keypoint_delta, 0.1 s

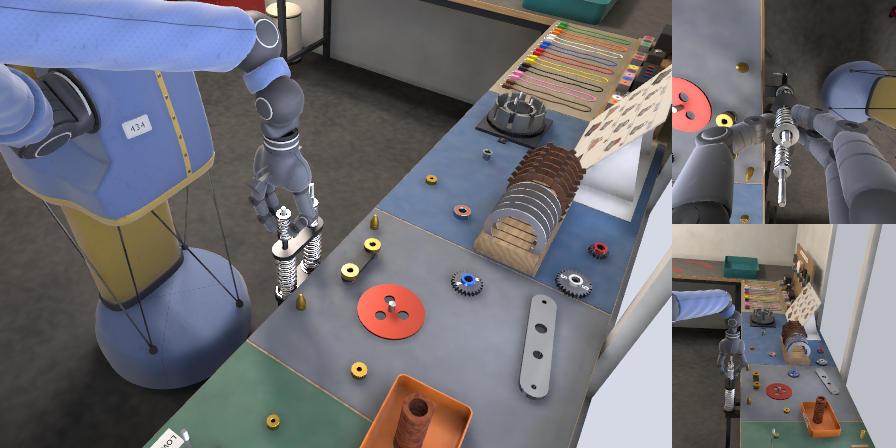R -76 655 706, -1 100 0, -83 0 56, 17, tips 0 -21 176, 15 18 178, -15 18 178. Base. Camera 782, 2 68 73, 100 -3 0

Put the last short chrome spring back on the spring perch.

R499523499489501509513501492t500510496i500493497m500491497 B500500500
